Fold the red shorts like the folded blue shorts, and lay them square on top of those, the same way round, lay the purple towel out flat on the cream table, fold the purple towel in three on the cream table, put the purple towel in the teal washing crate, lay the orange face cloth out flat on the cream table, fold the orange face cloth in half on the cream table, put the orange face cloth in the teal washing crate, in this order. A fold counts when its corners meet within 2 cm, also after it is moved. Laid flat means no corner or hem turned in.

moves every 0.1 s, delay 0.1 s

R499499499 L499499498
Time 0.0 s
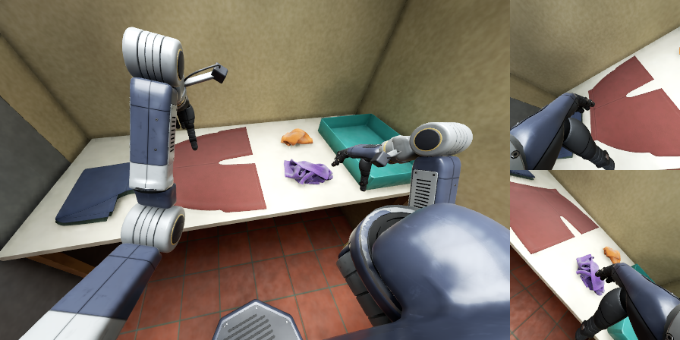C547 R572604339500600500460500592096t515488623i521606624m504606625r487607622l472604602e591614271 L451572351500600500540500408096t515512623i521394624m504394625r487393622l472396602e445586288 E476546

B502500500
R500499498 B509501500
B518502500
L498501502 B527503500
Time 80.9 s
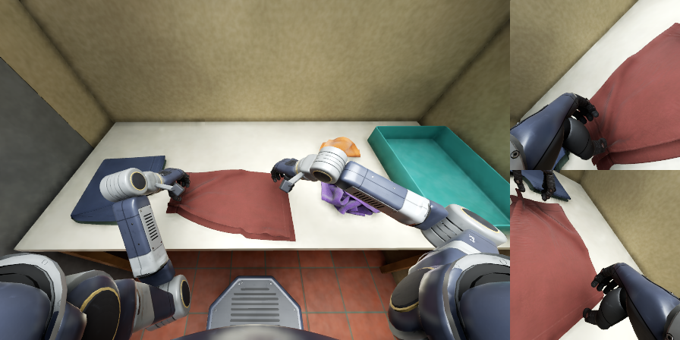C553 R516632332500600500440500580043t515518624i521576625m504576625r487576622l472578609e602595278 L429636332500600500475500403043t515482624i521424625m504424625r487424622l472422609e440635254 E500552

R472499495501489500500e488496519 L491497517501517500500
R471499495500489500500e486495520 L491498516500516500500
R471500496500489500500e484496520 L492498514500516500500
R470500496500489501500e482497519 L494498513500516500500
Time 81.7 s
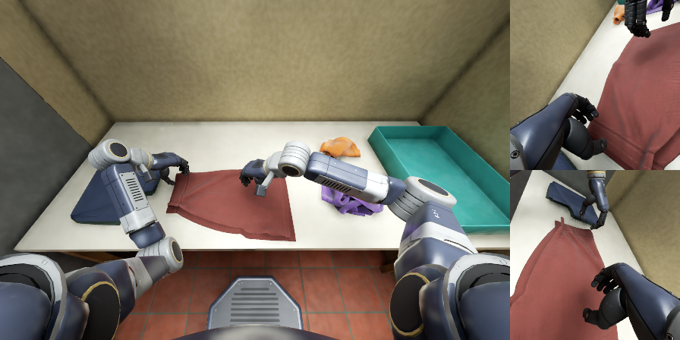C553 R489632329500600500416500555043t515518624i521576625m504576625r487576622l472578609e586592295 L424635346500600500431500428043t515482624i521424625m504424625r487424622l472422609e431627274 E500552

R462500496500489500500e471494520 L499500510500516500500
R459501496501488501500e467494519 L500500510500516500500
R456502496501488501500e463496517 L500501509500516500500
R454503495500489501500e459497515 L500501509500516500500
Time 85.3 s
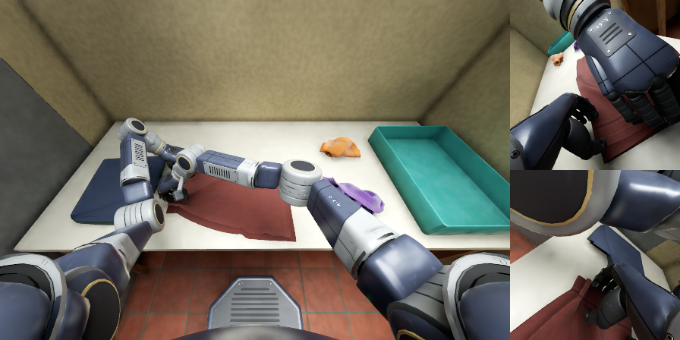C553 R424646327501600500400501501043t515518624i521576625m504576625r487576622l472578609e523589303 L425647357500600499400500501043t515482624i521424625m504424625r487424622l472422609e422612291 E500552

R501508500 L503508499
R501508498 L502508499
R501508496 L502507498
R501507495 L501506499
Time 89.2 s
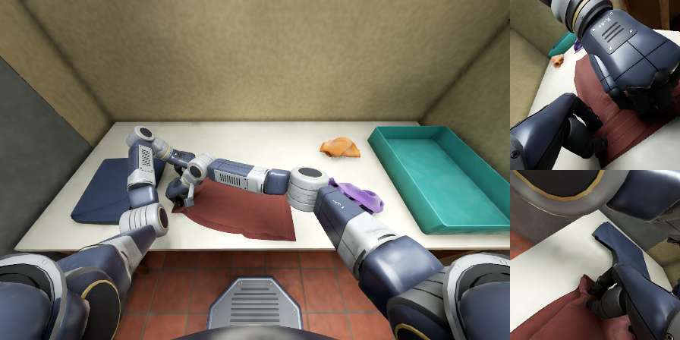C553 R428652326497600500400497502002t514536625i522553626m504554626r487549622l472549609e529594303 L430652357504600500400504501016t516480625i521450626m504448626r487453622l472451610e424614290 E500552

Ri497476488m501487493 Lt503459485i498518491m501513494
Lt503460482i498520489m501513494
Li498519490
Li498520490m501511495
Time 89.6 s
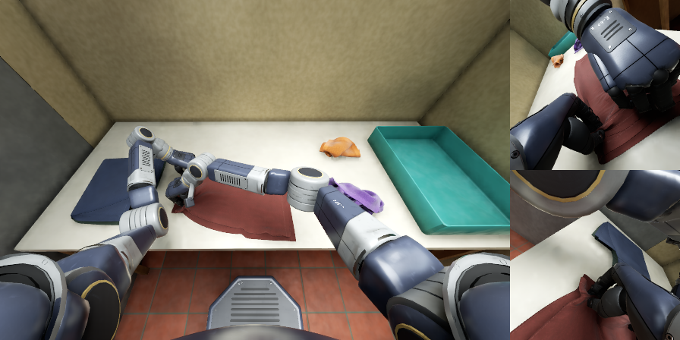C553 R428652326497600500400497502001t514538625i521553626m504554626r487549622l472549609e529594303 L430653357505600500400505501000t518467623i521452625m505453625r487453621l472451609e424614290 E500552

Lt502465483
Lt502465483i497521489m500511494
Lt502464483i498522489m503509495
Lt502463483
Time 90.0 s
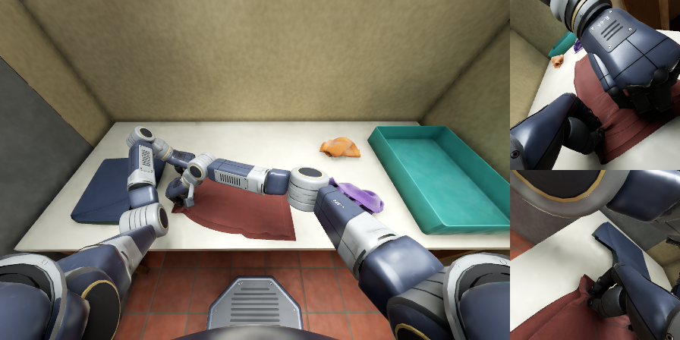C553 R428652326497600500400497502001t514538625i521553626m503554626r487548622l472549609e529594303 L430653357505600500400505501000t518467623i521452625m503454625r487453621l472451609e424614290 E500552

hold
Lt502463482
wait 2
R502500499t506535482i498480491m501491495r500501500l499503501 L501498499t502468485i498518491m502506496r500497501l499498500
R501496499t503513494i499498497m501505498r500508500l497511502 L500495499t499487495i500499499m501491500r499488502l498489502
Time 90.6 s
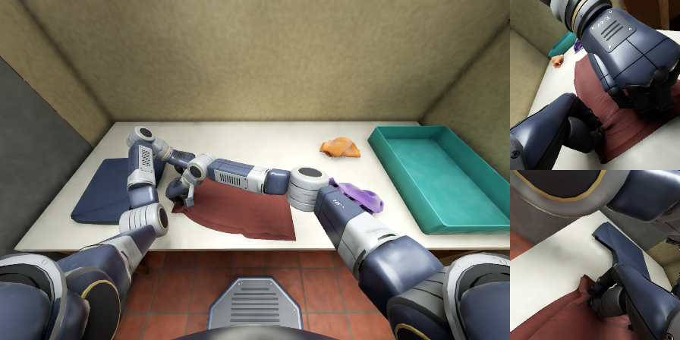C553 R428652326497600500400497502000t514538625i521553626m503554626r487549622l472549609e529594303 L430652357505600500400505501000t518466624i521452625m503454625r487453622l472450609e424614290 E500552

R500495499500500499500t501484500i500517500m500522500r499523501l498524502 L500495500t497511500i501475502m501473501r499471502l498476501
R499495498500500499500t501472501i500525499m500525500r500529500l501530499 L499495499t497521501i500471501m501468501r500473501l501471500
R498496498500500499500t501469501i500525499m500520500e495493501 L499496499t497527502i499474499m502475500r501483499l502482499
R498498499t500483500i500515499r502512499 L499497499500500500500t499516501i499486498m501488499r501492498l501490499
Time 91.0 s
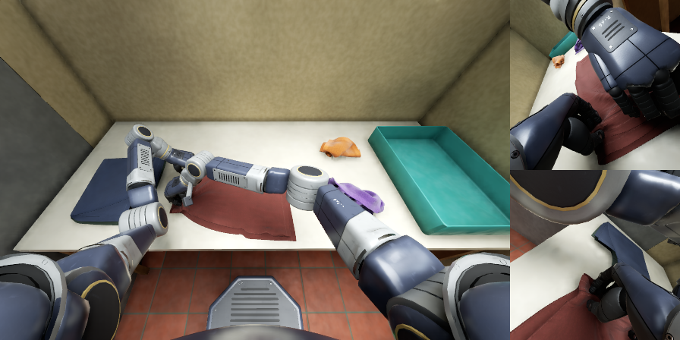C553 R428650325499600500400499501038t515521625i521572626m504576626r486573623l471576611e528592304 L429651356505600500400505501036t515478624i521428627m503427626r487426624l471425611e424613290 E500552

R498499500t500496499i500505499 L498498499t500505500i500495499r501495498l501495499
R498499499r501502499 L498499499t500499500
R498499498500500499500t500502500i500499500 L498499499
R498499498m500499500 L497499499r500499500
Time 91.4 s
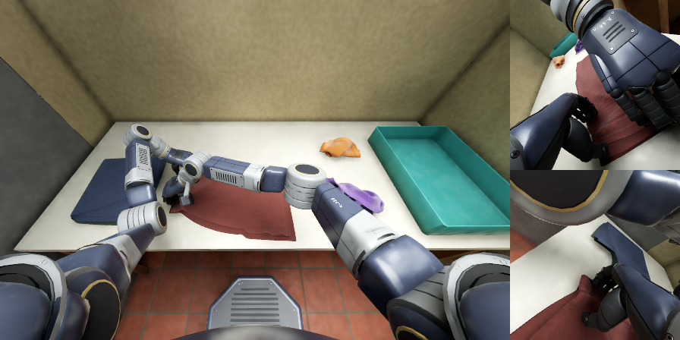C553 R426650325500600500400500501054t515512624i521581625m504581625r488581622l472582609e526591303 L428651357505600500400505501053t515488624i521419625m504420625r488420621l472418610e423613290 E500552

R498499499 L497499499
R498499499 L497499499
R497499499 L496499498500500499500
R497499499501500499500 L496499498
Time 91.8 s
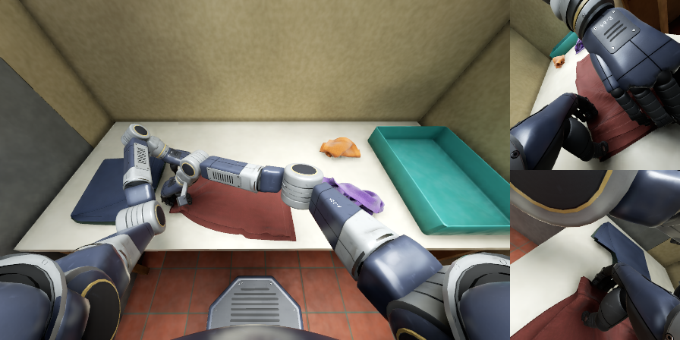C553 R425650325500600500400500501052t515513624i521580625m504580625r488581621l472582609e524591303 L426650356506600500400506501053t515487625i521419625m504420625r488419621l472417610e422612291 E500552

R497499498 L495499499
R497499498 L495499499
R496499499 L495499499
R497499498500500499500 L495499499
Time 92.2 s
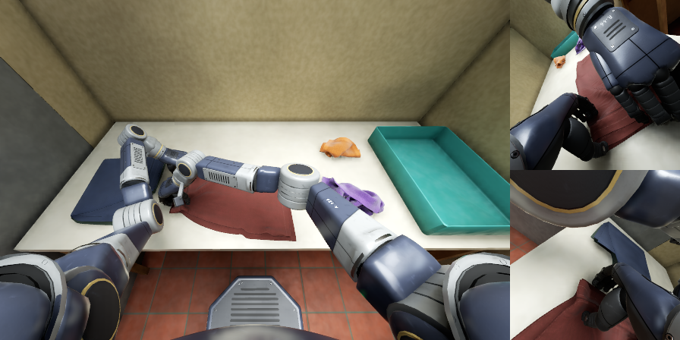C553 R423650325501600500400501501052t515513624i521580625m504580625r488581621l472582609e521590302 L424650357506600500400506501053t515487625i521419625m504420625r488419621l472417610e421611291 E500552

R499499498
R500500499500500500500
hold
hold
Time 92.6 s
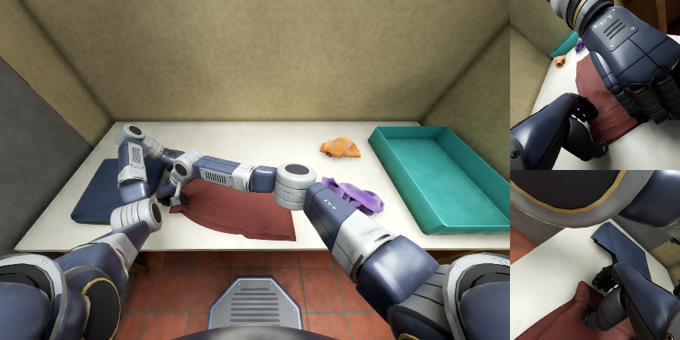C553 R422650325502600500400502501052t515513624i521580625m504580625r488581621l472582609e520589302 L422650357506600500400506501053t515487625i521419625m504420625r488419621l472417610e420611291 E500552

R503500498 L502500499
R504501498 L503501499
R504503498500500499500 L505502499
R504504498 L505503499
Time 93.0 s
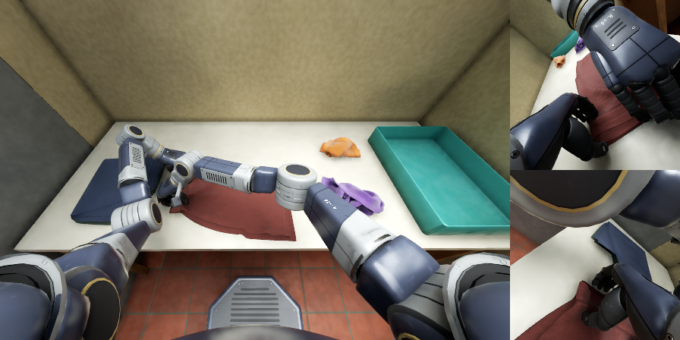C553 R423651324502600500400502501052t515513624i521580625m504580625r488581621l472582609e521590302 L423651357506600500400506501053t515487625i521419625m504420625r488419621l472417610e421611291 E500552

R503505498 L503504499
R502505499 L502504499
R501503499 L501504499
R501502499 L501503499
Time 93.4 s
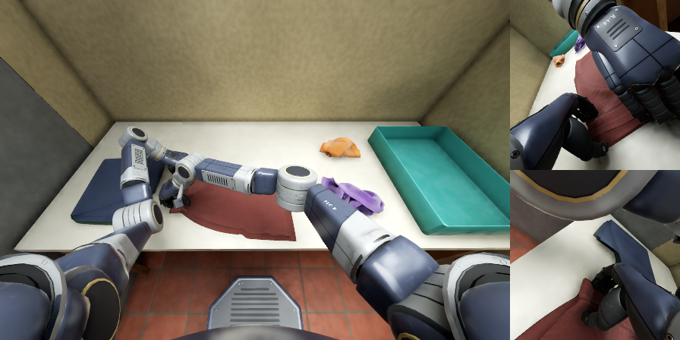C553 R423653324503600500400503501052t515513624i521580625m504580625r488581621l472582609e521591302 L424653357506600500400506501053t515487625i521419625m504420625r488419621l472417610e421611291 E500552

R501502499m500501500
hold
hold
R503502499t500508500i500492500m500492500r500492500l500492500 L502502499500500499500t500492500i500508500m500508500r500508500l500507500
R504502499t500507499i500497500m500499500r500494500l500494500 L503502499t500493499i500503500m500501500r500505500l500505500
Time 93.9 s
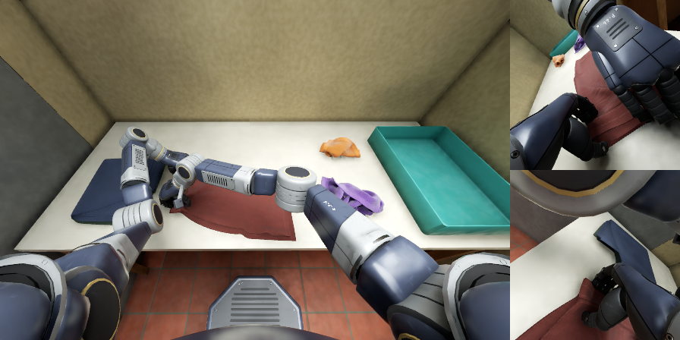C553 R423653324503600500400503501050t515514624i521579625m504579625r488580621l472581609e521591302 L424653357506600500400506501051t515487625i521421625m504421625r488421621l472419610e421611291 E500552

R505502499500500499500t501522496i500489499m500495499r500494500 L504502498499500498500t501477496i500511499m500505499r500505500l500505500
R505502499t503536489i500482496m500491498r500496500l501497500 L505502498t503464489i499518496m500509498r500504500l500504500
R505501499500500499500t504537487i499480495m500489497r500496500 L505501499500500499500t504463487i499520495m500511497r500504500l500504500
R504501499t503528489i499483496m500489498r500494500l500494500 L504500499500500499500t503474489i500518495m500512498r500506500l500507500
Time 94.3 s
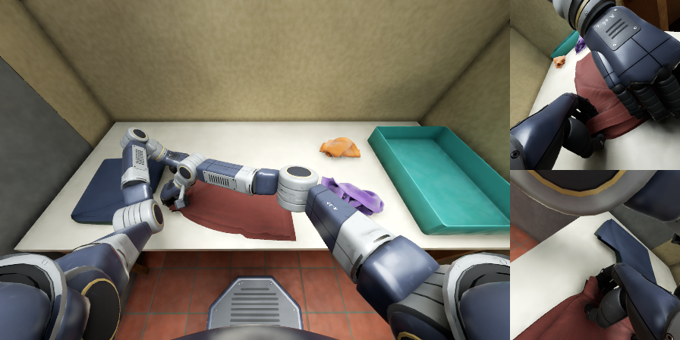C553 R425653324504600500400504502017t516537620i521566623m504571624r488573621l472575609e522591302 L425654357508600500400508501014t516460619i520434624m504429624r488427621l472425610e421612291 E500552

R504500498t502514495i500488497m500491499r500492500l500492500 L504500499500500499500t501489496i500512497m500508499r500507500l500508500
R504500498t501507498i500490498m500494500r500493500l500493500 L504500499500500499500t500496500i500509499m500506500r500507500l500507500
R503501498500500499500t501502501i500492499m500496501r500493500l500494500 Lt499501502i500506499m500503500r500506500l500505500
Rt500498502i500494500m500498501r500495500l500495500 Lt499504503i500504500m500502501r500505500l500504500
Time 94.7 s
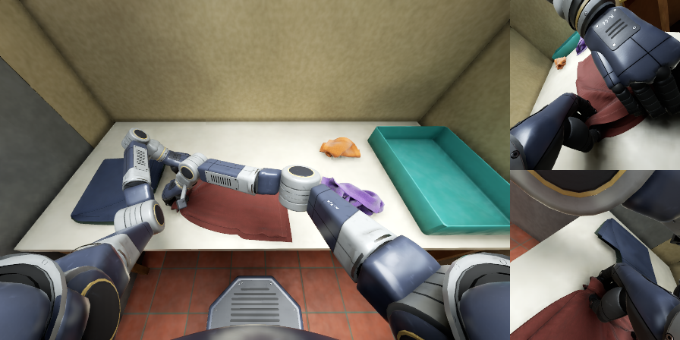C553 R426653324504600500400504502006t516544619i521564624m504564623r488566622l472567609e523592302 L427653357510600500400510501004t518455618i521437624m504436624r488434622l472433610e422612291 E500552

R502501499t500496502i500496500r500495500l500496500 Lt498506503i500503500r500505500l500504500
Rt500496502r500496500l500496500 Lt498506503i500501501m500501501
Rt500496502i500498500r500496500 Lt498506502r500503500l501502500
Rt500496502i500499500m500500501 Ll501502500
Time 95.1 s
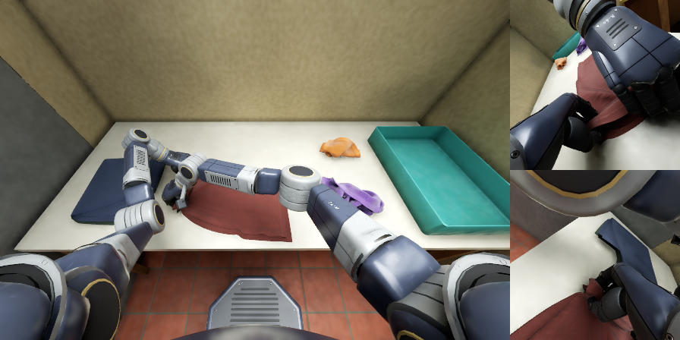C553 R426653324504600500400504501010t516538622i521562625m504563624r488561622l472562609e523591303 L427653357510600500400510501010t516462622i521438625m504437625r488439622l472438610e422612291 E500552

Rt500496501 Lt499503501r500503500
Rr500498499l500499500 Lt499503501i500499500
hold
Rt500498501 Lt499503501
hold
Rt500508498i500495499m500498499r500499500 L501501499t500493498i500504499m500502499
R503501500t502520492i500488496m501494498 L502501499t502480493i500511497m500506498
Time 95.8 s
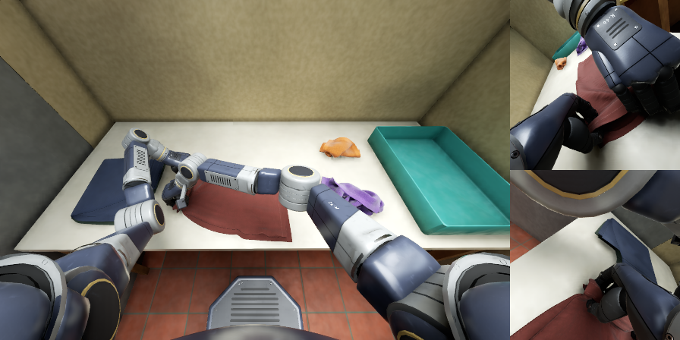C553 R426653324504600500400504501013t515534623i521562625m504562625r487559622l472560609e523591303 L427653357510600500400510501014t516466623i521438625m504437625r487441622l473439610e422612291 E500552

R504501500t504532484i499482493m501491496l500499500 Lt504468485i499517494m500509497
R504501499t504530485i499482493m501491497r500498500 L502501499t504470485i499517493m500509497l500501500
Rt504528485m500492497 L502501499i499517493m500509497r500502499l500502500
R503501499t504528485i500481492m500491497r500497500l501498500 L503501499t503472485i499518493m501510497
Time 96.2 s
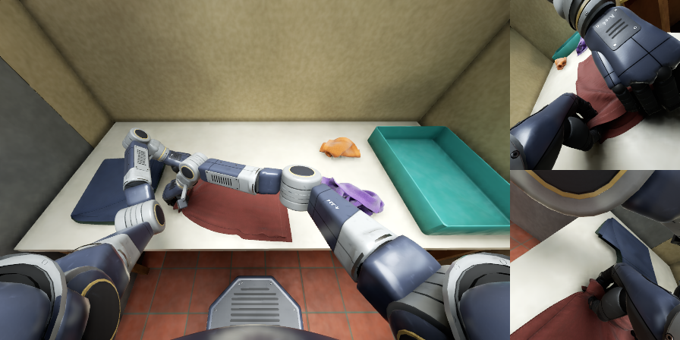C553 R427653324505600500400505501004t515541622i520560625m505560624r487559622l472559609e524592303 L427653357510600500400510502004t516459622i521440624m504440624r487442622l473440610e422612291 E500552

Rt505529484i500480492m500490496 Li499519492m501510496r500503500l500502500
Rr500497499l500498500 Lt503471484l500502500
R502501499i499479492r500497499l500498500 L501501499i499520492m500510496r500503500
hold
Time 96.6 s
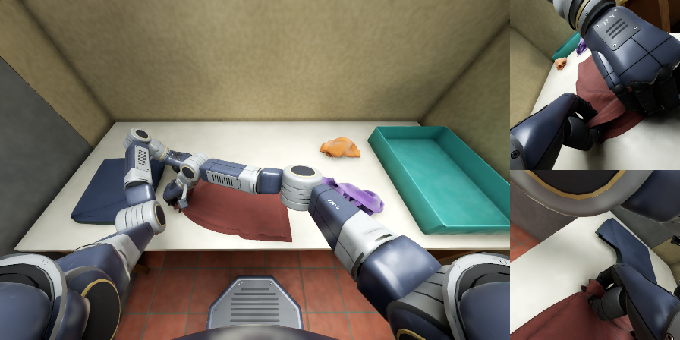C553 R427653325504600500400504501004t517541622i524559625m504559624r487557622l472557610e524592303 L428653357510600500401510502003t517459622i522441625m504441625r487444622l473443610e422612291 E500552

Rr500497500 Ll500501500
Rt503530484m501489496 Lt503470484m501510496
L501501499i498520492
Rr501497499l500499500 Ll500501500
Rt503531483i496479491 Lt503469483i499521491m500511495r500502499
Rm500489495
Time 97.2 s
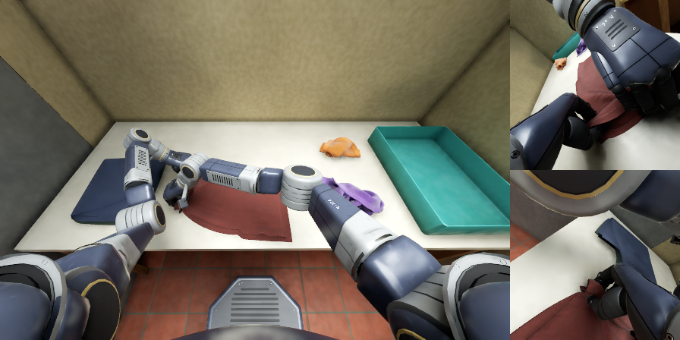C553 R427653325504600500400504501003t517541622i523560625m505559625r487556622l472556610e524592303 L428653357510600500401510502003t517459622i521441625m505441625r487444622l473444610e422612291 E500552

Rr500497499
Lt502469483r500502500l500501500
Rl500499500 Li493519492
R502499499 L501499499
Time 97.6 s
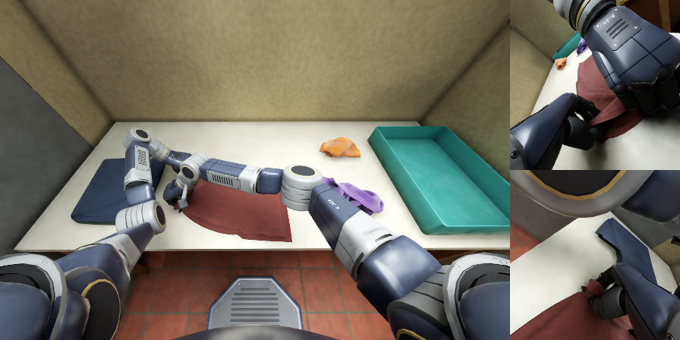C553 R427653324504600500400504501003t516541622i520560625m504559625r487555622l472556610e524592303 L428653357510600500401510501002t519459622i527442625m504441625r487446622l473445610e422612291 E500552

R502496499500500500500 L501496499500500501500m500511496
R502493499500500501500 L502493499500500502500i495521491
R503490499i500477490 L503490498500500503500m501512495r501502500
R503487499500500501500e505494504 L503487499500500503500i495522491l500501500
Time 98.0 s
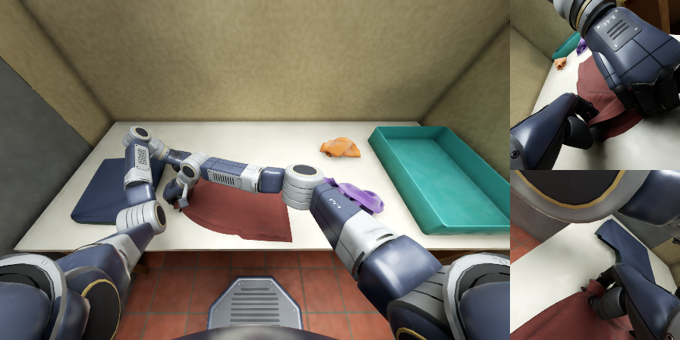C553 R428651324504600500400504501003t515542622i519560625m504559625r487555622l472555610e526591303 L428650356507600500400507502001t518457622i525441626m503442625r487447622l473445610e423613291 E500552

R503484499500500502500e505494505 L503485499500500503500t503470483
R503484499i501477491e505494504 L503484499500500503500i496523490
R503485499500500501500 L503485499500500503500
R502487499500500501500 L503487499500500503500
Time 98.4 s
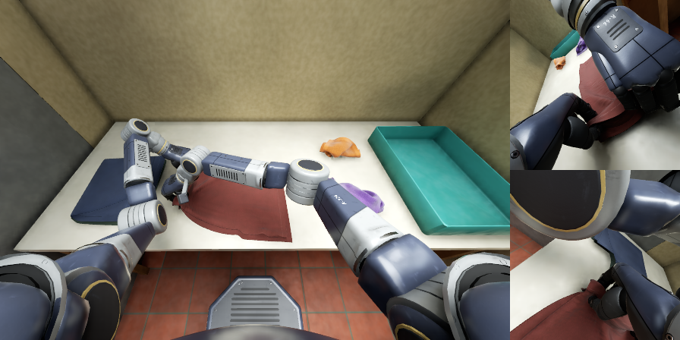C553 R428644324501600500400501501003t515542622i516560625m504558625r487554622l472555610e528589305 L429644356502600499400502501000t519457622i528442626m504442625r488448622l472446610e423612291 E500552

R502489499t505531483m500489495r500498500 L503489499500500502500t501470483
R502492499500501501500 L502491499i491519491m500512494
R502494499 L501494499500500501500l500501500
Rl500499500 Li491519491r500501500
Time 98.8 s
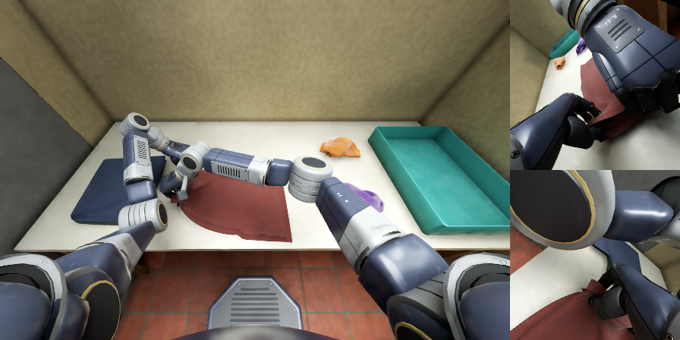C553 R429641324500600500400500502002t515542622i516560626m503558625r487554622l472555610e530588306 L429641356501600499400501501000t516455621i526443626m503442625r488448622l472446610e424611292 E500552

Ri504477490 L501498499i494521491
hold
Li503523490
Lt508470483
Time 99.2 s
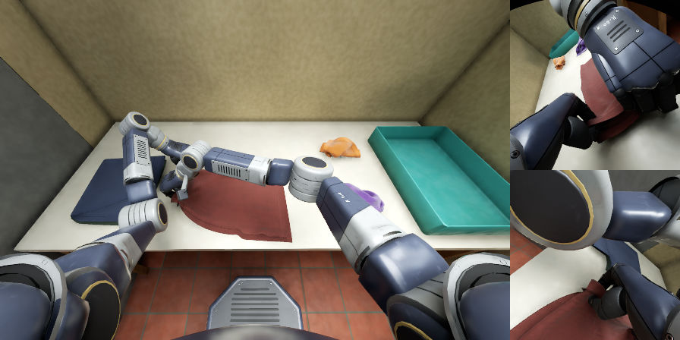C553 R429641324500600500400500502002t515542622i516560625m503558625r487554623l472554610e530588306 L429641356500600499400500502000t512456622i516441626m502442625r488448622l472447610e424611292 E500552

R501498498
R502495498 L502496499m502512495
R503492499 L503492499
R504489499500500501500 L504489499
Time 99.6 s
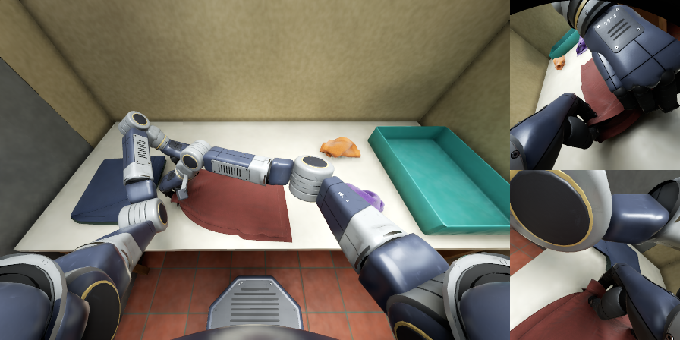C553 R429639324500600500400500502002t515542622i516560625m503558625r487554623l472554610e530587306 L430639356500600499400500502000t514456622i519441626m503442626r488449622l472447610e424611292 E500552

R505486499 L505486499m502513494
R507483500500500501500 L507483500
R508480500500500502500 L508480500e493494503
R510478500500500502500e512492506 L510478500e487493501
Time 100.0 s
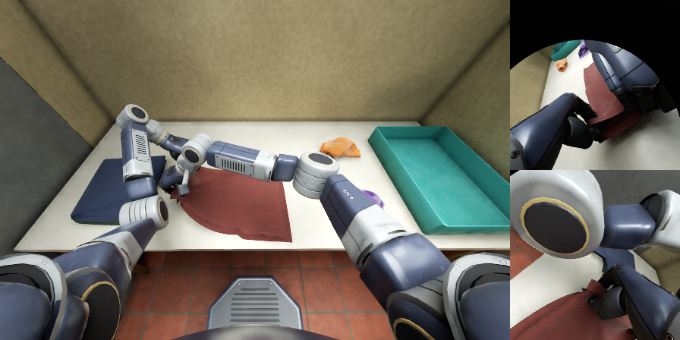C553 R432632324498600500400498501002t515542622i516560625m503558625r487554623l472554610e534585308 L432632357500600500400500502000t514456622i519441626m504442626r488449622l472447610e423609294 E500552

R513477500500500502500e514491506 L512477499e488492502
R514478500 L514478499e491492503
R515478499500500501500 L515479499e494492504
R516479500500500502500 L515480500e497492505
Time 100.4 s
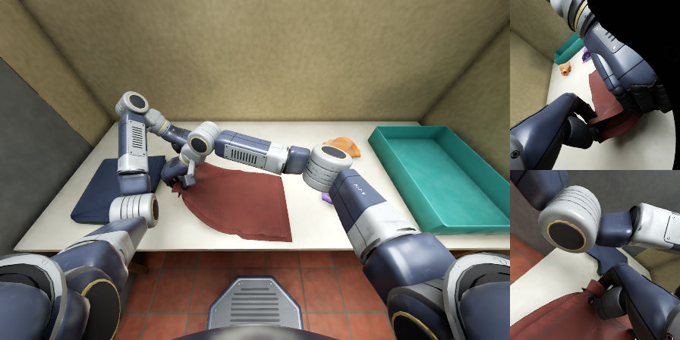C553 R437622325496600500400496501002t515542622i516560625m503558625r487554622l472554610e541582310 L438622357500600500400500502000t514456622i519441626m504442626r488449622l472447610e419606295 E500552

R518481500500500502500 L517480500e500492506
R520482500500500502500 L520481500e503492507
R521482500 L520483500e504493507
R520485500500500501500 L520485500e501493506
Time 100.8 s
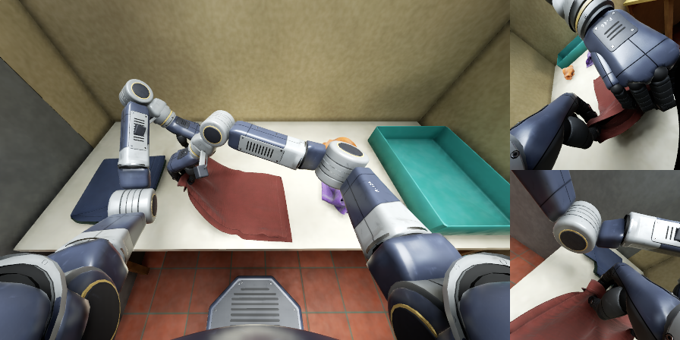C553 R445614325493600500400493501002t515542622i516560625m503558625r487554622l472554610e549580311 L446614357500600499400500502000t514456622i519441626m504442626r488449622l472447610e420603298 E500552

R518488500500500502500 L518488500e497493503
R515490499 L515490500e495492503
R513493499 L513492499e495493502
R510495499 L510494499e496494502
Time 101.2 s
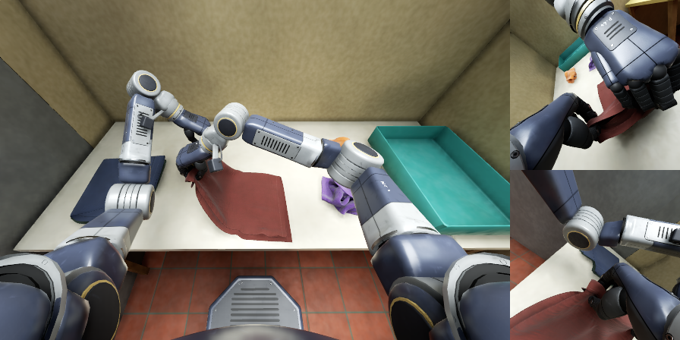C553 R452610325491600500400491501002t515542622i516560626m503558625r487554622l472554610e556580310 L452610357500600499400500501000t514456622i519441626m504442626r488449622l472447610e418600299 E500552

R507496499500501501500 L507496499e498496502
R504497499 L504498499e499498501
R502499499500500500500
R501499499
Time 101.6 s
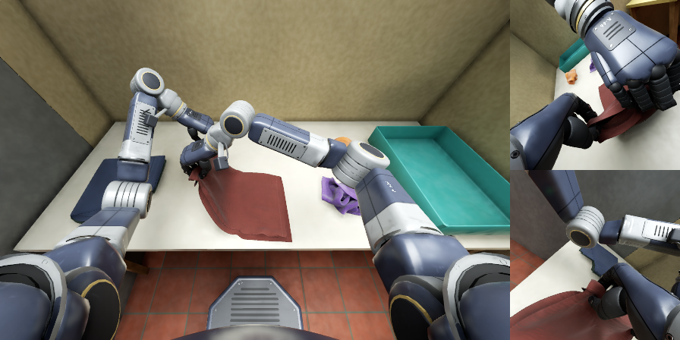C553 R454609325490600500400490501002t515542622i516560626m503558625r487554622l472554610e558580310 L454609357500600499400500501000t514456622i519441626m504442626r488449622l472447610e417599299 E500552

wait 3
L501499499
R503498499 L503497499
R507496499500500501500 L506496499501500501500e498495502
R510494499 L510494499e497493503
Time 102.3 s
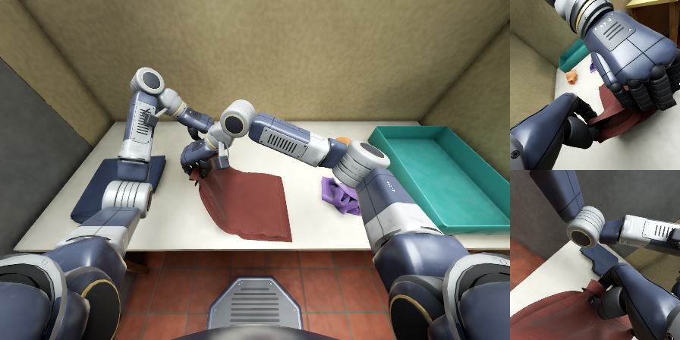C553 R455608325490599500401490501002t515542622i516560626m503558625r487554622l472554610e559581310 L455608357500600500400500502000t514456622i519441626m504442626r488449622l472447610e417599299 E500552

R512494498500500501500 L513493499500500502500e499492505
R516493499500500502500 L516493499500500502500e500490506
R518492499500500503500 L518493500500500502500e500489506
R521493499 L521493500500500502500e504490507
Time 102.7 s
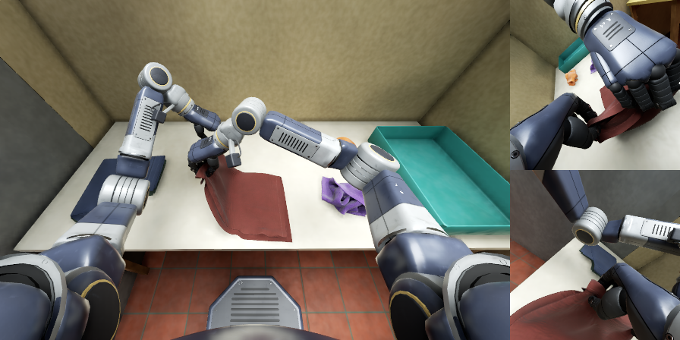C553 R461606325487599500401487501002t515542622i516560626m503558625r487554622l472554610e565582308 L462606357497600500400497502000t514456622i519441626m504442626r488449622l472447610e416595301 E500552

R523494499500500502500 L523493499500500502500
R523495499500500503500 L523495499500500503500
R522497499500500503500 L522497500501500503500
R522498500500500503500 L521498500501500503500
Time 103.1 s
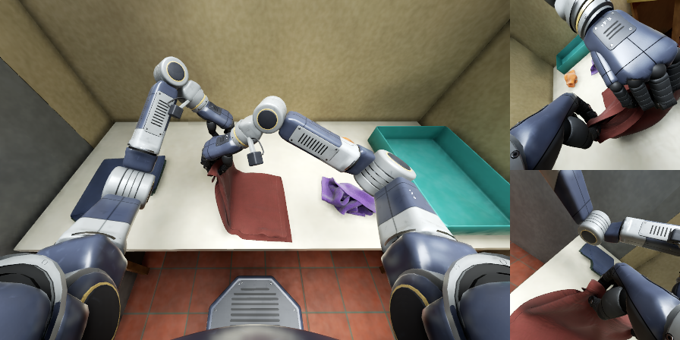C553 R471604325483599500401483501002t515542622i516560626m503558625r487554622l472554610e574585304 L471604358493600500400493502000t514456622i519441626m504442626r488449622l472447610e420592305 E500552

R521499500500500502500 L520499499
R520501499500500502500e517506490 L520501499500500502500
R519503499500500502500 L520503500500500502500
R519507499500500502500 L519506500500500502500
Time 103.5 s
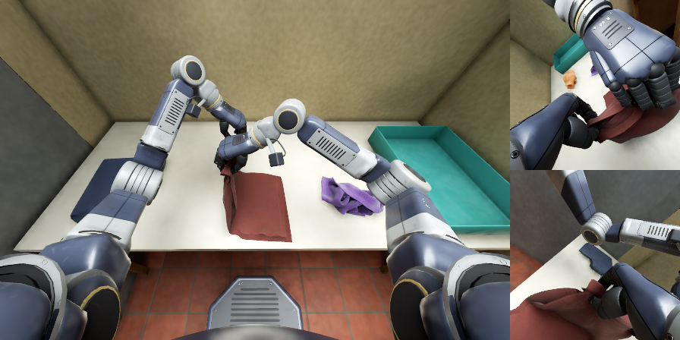C553 R480604325479598501402479501002t515542622i516560626m503558625r487554622l472554610e581589299 L480605358489599500401489502000t514456622i519441626m504442626r488449622l472447610e426591307 E500552

R519511500499500502500 L518510500
R518514499500500502500 L517514500500500501500
R517516499500500502500 L517516499501500502500
R517517500500500502500 L517518499501500502500
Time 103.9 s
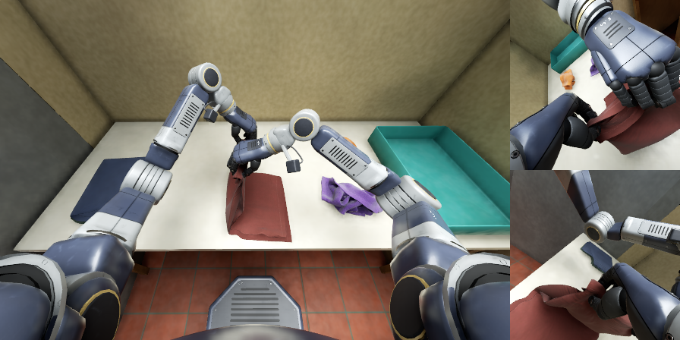C553 R489611326475597500403475501002t515542622i516560626m503558625r487554623l472554610e587596292 L489612358486599500401486502000t514456622i519441626m504442626r488449622l472447610e430592307 E500552

R517518500500500502500 L517518500
R516518499500500502500e510514481 L517518500500500501500
R516518499500500502500e509512482 L516517499500500502500
R517516500500501502500e507512482 L516516499500500502500
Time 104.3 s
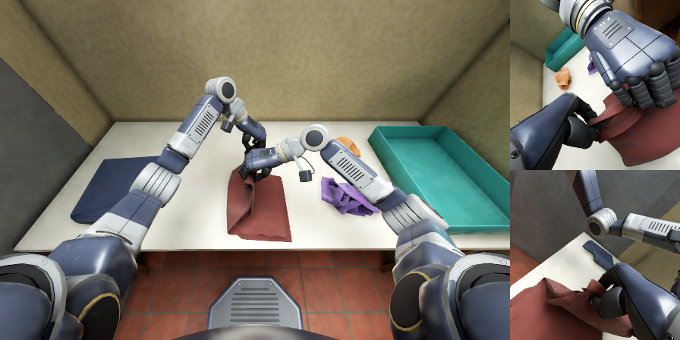C553 R495619326472596500404472501002t515542622i516560626m503558625r487554623l472554610e591603283 L495619358484599500401484502000t514456622i519441626m504442626r488449622l472447610e435594307 E500552

R517515500500501502500e506512482 L516515500501500502500
R516515499500500502500 L516514500
R516515499500500502500 L516514500500500501500
R516515499500500502500 L516515499500500502500
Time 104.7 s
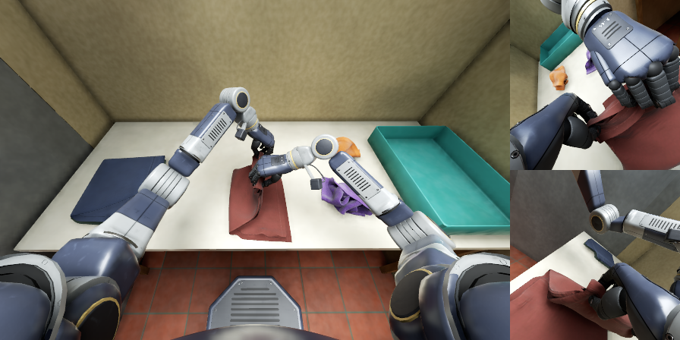C553 R503627326468595500405468502002t515543622i516560626m503558625r487554623l472554610e593608275 L504627358481598500402481502000t514456622i519441626m504442626r488449622l472447610e440595307 E500552

R516515499500500502500 L516515499
R516515500500500502500 L516515500501500501500
R516515500500500502500 L515515500500499502500
R516516499500500502500 L515515499500500502500
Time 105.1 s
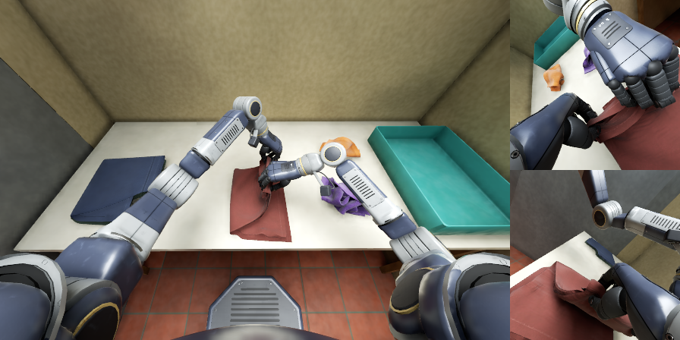C553 R510633326465594500406465501002t515543622i516560626m503558625r487554623l472554610e593613267 L510633359478598500402478501000t514456622i519441626m504442626r488449622l472447610e446595307 E500552

R515516499500500502500 L515515499
R513514499e502503491 L514513499501500501500
R512512500500500501500e502502493 L511511500
R510509500e500502494 L509509500500500501500
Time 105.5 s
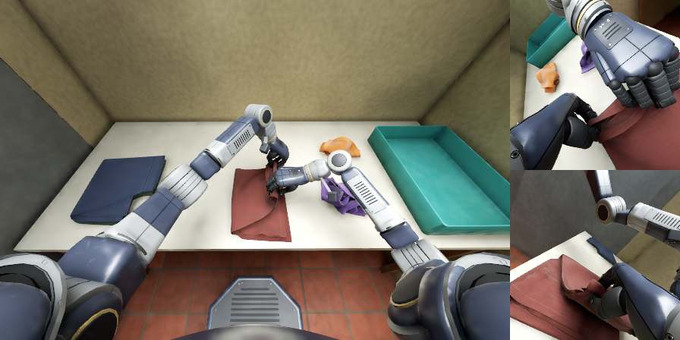C553 R516640326463593500407463501002t515543622i516560626m503558625r487554623l472554610e593615262 L516640359477597500403477501000t514456622i519441626m504442626r488449622l472447610e451595306 E500552

R507508499500500501500e499502495 L507508499500500501500
R505506499e500502497 L505506499
R504504499e500502498 L503504499
Re500501500 L502501499
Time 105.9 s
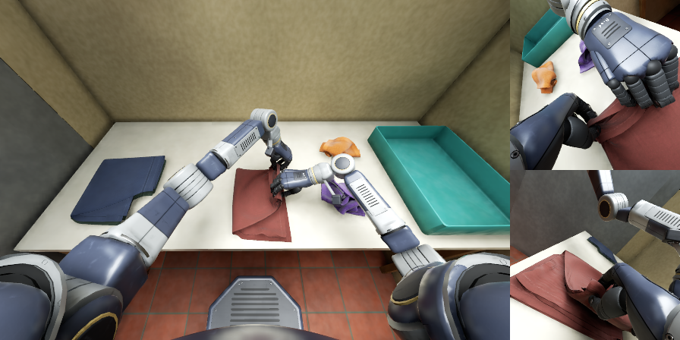C553 R519643326462592500408462501002t515543622i516561626m503558625r487554623l472554610e593616260 L519643359476597500403476501000t514456622i519441626m504442626r488449622l472447610e454594306 E500552

hold
hold
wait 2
L498499499
R498500499 L497499499
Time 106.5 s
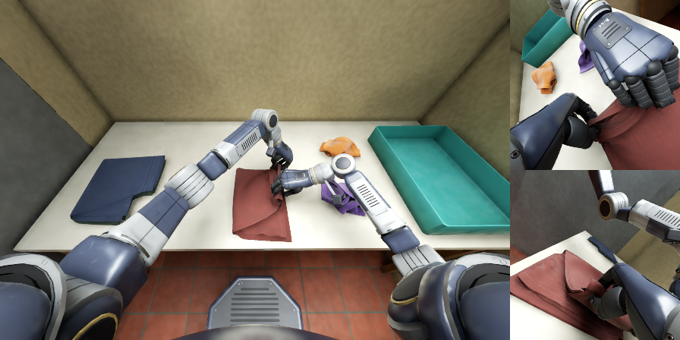C553 R519643326462592500408462501002t515543622i516561626m503558625r487554623l472554610e593616260 L519643359476597500403476501000t514456622i519441626m504442626r488449622l472447610e454594306 E500552

R497500499
L498500499
R499499499
hold
